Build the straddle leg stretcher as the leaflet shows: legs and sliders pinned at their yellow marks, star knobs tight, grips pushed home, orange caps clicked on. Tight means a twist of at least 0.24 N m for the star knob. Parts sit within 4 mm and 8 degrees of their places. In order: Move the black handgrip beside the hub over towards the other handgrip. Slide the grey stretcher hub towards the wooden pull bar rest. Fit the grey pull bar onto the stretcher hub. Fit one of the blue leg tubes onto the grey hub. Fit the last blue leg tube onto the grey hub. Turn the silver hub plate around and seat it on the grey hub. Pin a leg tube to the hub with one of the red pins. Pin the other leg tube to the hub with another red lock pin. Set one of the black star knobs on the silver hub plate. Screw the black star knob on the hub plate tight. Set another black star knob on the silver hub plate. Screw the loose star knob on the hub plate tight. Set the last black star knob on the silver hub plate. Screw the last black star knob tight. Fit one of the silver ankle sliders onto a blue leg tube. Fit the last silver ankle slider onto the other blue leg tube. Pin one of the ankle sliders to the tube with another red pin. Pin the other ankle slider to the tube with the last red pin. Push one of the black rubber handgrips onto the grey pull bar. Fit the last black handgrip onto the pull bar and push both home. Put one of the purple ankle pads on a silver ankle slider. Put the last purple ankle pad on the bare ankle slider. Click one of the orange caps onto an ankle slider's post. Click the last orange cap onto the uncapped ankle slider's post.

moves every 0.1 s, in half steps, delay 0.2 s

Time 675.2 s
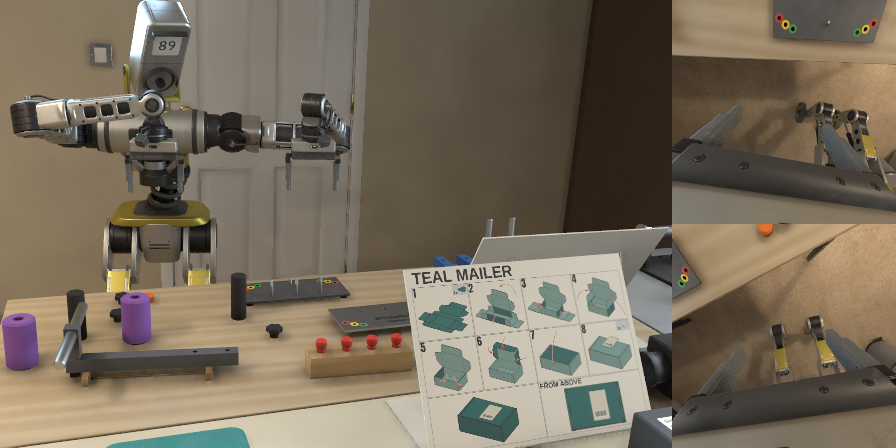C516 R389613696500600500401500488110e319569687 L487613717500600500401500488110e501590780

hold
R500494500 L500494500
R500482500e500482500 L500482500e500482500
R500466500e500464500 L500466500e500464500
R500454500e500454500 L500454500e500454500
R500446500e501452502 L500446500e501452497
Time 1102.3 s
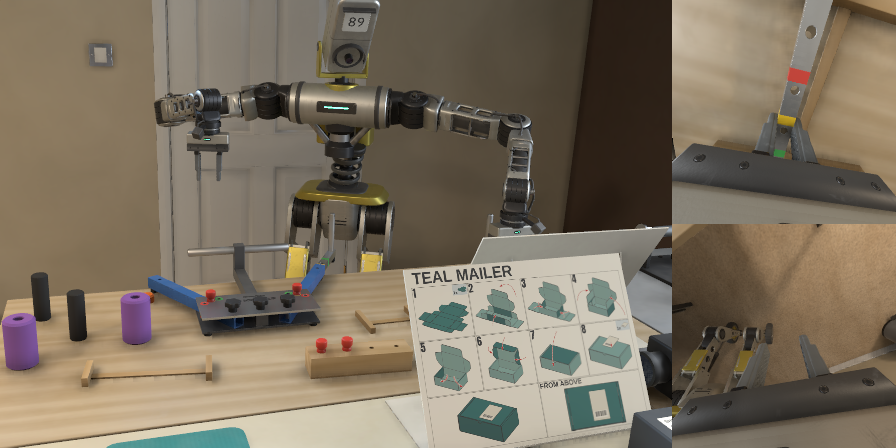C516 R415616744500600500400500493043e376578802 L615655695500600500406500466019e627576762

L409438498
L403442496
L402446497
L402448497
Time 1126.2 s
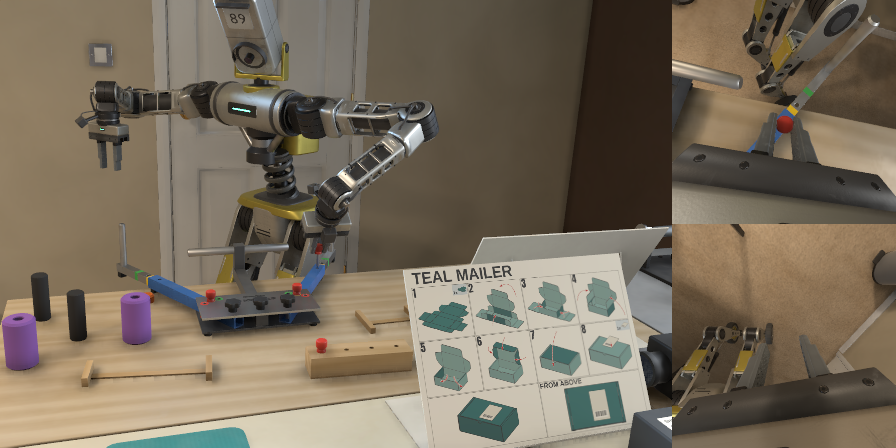C516 R340616767500600500411500546043e338578837 L492646687483582555595500530020e551563693

L500510500
hold
hold
L500500500
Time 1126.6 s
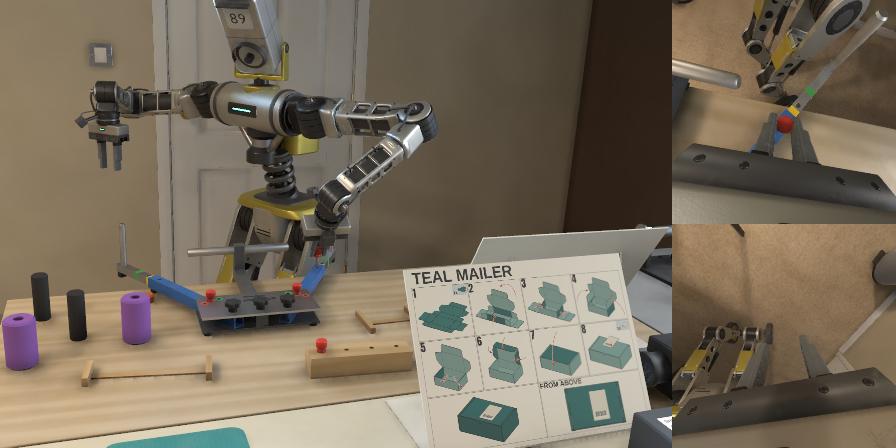C516 R340616767500600500411500546043e338578837 L492648687483582555595500530020e550563692

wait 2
L500510500
L500520500
L500526500
L500526500
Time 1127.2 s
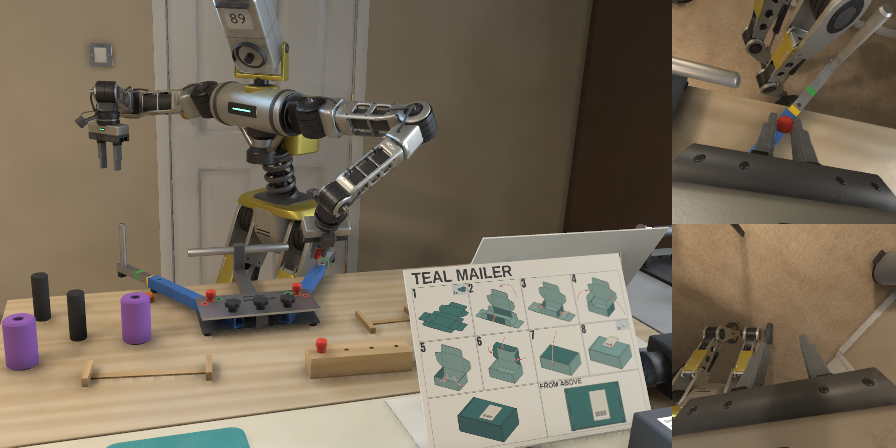C516 R340616767500600500411500546043e338578837 L492650687483582555595500530020e550564691

L500524500
L500522500
L500514500
L500504500
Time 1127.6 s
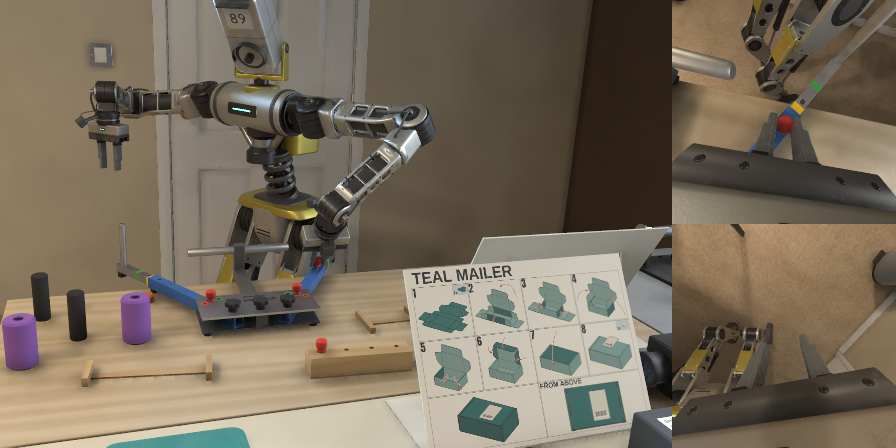C516 R340616767500600500411500546043e338578837 L492655687483582555595500530020e548565688

hold
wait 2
L500504500500500500516
hold
hold
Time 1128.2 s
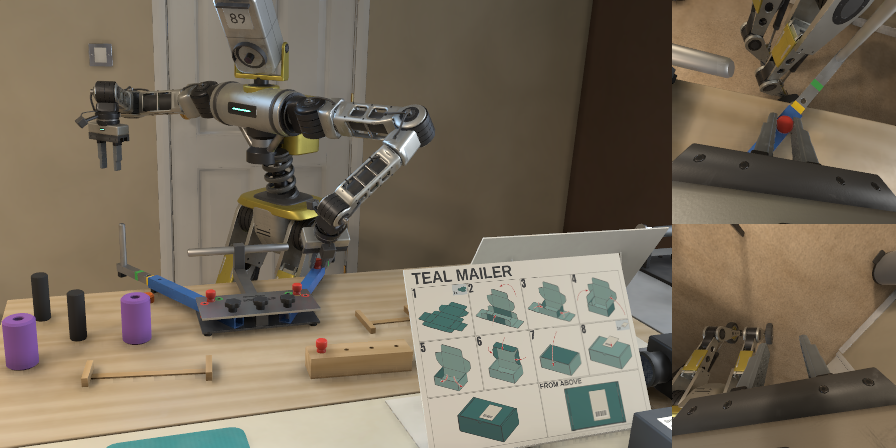C516 R340616767500600500411500546043e338578837 L492655687483582555595500530025e548565688

hold
L497498499
L500488500
L500470500
